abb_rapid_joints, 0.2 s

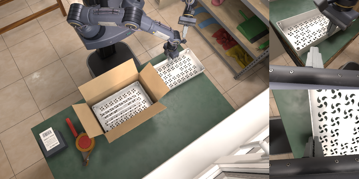R joints -44 84 4 58 -27 52 154, 441 228 833, 6 0 -100, 100 -2 6, 2. L joints 113 91 92 111 118 -55 -61, 378 381 907, 62 -58 -53, -68 -73 0, 0. Torso joints 579. Base. Camera 894 -369 2074, -29 21 -94, 53 85 3
T_ROB_R: MoveAbsJ [-43.9,84.5,3.9,58.4,-26.6,52.3,154.4], vmax, fine, tool0;
T_ROB_R: g_MoveTo 1.6;
T_ROB_L: MoveAbsJ [113.3,90.9,92.3,111.1,117.9,-54.6,-61.4], vmax, fine, tool0;
T_ROB_L: g_MoveTo 0.0;
Set_torso [579.2];
Set_base [0.0,0.0,0.0];

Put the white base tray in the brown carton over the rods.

T_ROB_R: MoveAbsJ [-43.8,82.0,5.5,59.5,-28.0,53.8,155.3], vmax, fine, tool0;
T_ROB_R: g_MoveTo 0.0;
T_ROB_L: MoveAbsJ [113.3,90.9,92.3,111.1,118.0,-54.6,-61.4], vmax, fine, tool0;
Set_base [0.0,0.1,0.0];
